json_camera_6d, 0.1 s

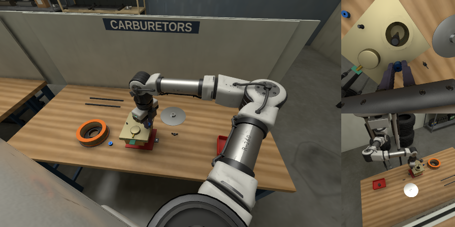R -102 49 645, 0 68 73, 56 -61 57, 17. Base. Head 26 47. Camera 640, 0 -68 -73
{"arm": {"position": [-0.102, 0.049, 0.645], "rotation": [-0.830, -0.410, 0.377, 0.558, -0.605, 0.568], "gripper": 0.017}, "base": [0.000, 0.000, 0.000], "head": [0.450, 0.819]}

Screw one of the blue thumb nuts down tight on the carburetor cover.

{"arm": {"position": [-0.103, 0.048, 0.645], "rotation": [-0.440, -0.663, 0.606, 0.898, -0.316, 0.306], "gripper": 0.000}, "base": [0.000, 0.000, 0.000], "head": [0.453, 0.819]}
